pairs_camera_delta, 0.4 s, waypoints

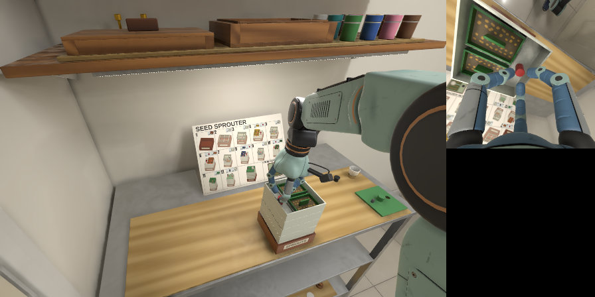R 175 131 602, -8 83 55, -95 11 -30, 25, tips 0 -20 146, 18 11 146, -18 10 147. Base. Head -16 34. Camera 662, 0 -83 -56

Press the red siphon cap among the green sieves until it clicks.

position x=+0 y=-1 z=-1 rotation rx=+1.4 ry=+2.6 rz=-3.9 grip=-17 thumb thumb_x=+0 thumb_y=+9 thumb_z=+1 index index_x=-7 index_y=-4 index_z=+1 middle middle_x=+9 middle_y=-5 middle_z=+0 | base forward=+0 left=+0 turn_left=+0.0
